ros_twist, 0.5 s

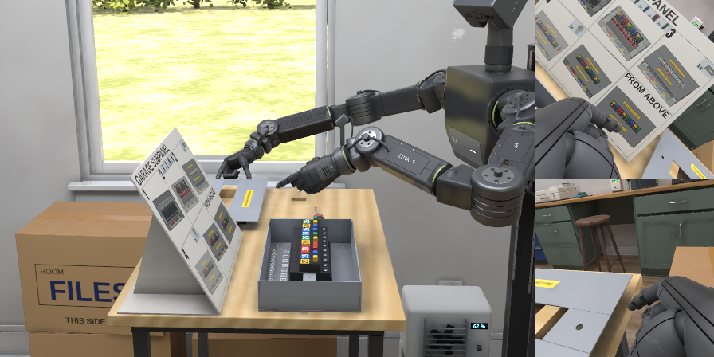R 663 -378 18, 16 73 -67, 98 -21 0, 60, tips 13 -11 103, 13 88 104, 5 36 62, -9 34 56, -18 32 50. L 571 107 165, 40 -85 -34, -79 -51 33, 61, tips 12 11 103, 12 -88 104, 5 -37 62, -8 -34 55, -18 -33 50. Base. Camera 861 1698 619, -14 -95 -27, -99 15 -1

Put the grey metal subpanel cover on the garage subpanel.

right_twist: {linear: {x: 0.000, y: 0.000, z: 0.000}, angular: {x: 0.00, y: 0.00, z: 0.00}}
right_gripper: {position: 0.060}
right_thumb: {thumb_x: 0.000, thumb_y: 0.000, thumb_z: 0.000}
right_index: {index_x: 0.000, index_y: 0.000, index_z: 0.000}
right_middle: {middle_x: 0.000, middle_y: 0.000, middle_z: 0.000}
right_ring: {ring_x: 0.000, ring_y: 0.000, ring_z: 0.000}
right_little: {little_x: 0.000, little_y: 0.000, little_z: 0.000}
left_twist: {linear: {x: 0.000, y: -0.002, z: -0.001}, angular: {x: -0.01, y: 0.00, z: 0.00}}
left_gripper: {position: 0.060}
left_thumb: {thumb_x: 0.000, thumb_y: 0.000, thumb_z: 0.000}
left_index: {index_x: 0.000, index_y: 0.000, index_z: 0.000}
left_middle: {middle_x: 0.000, middle_y: 0.000, middle_z: 0.000}
left_ring: {ring_x: 0.000, ring_y: 0.000, ring_z: 0.000}
left_little: {little_x: 0.000, little_y: 0.000, little_z: 0.000}
cmd_vel: {linear: {x: 0.000, y: 0.000}, angular: {z: 0.000}}
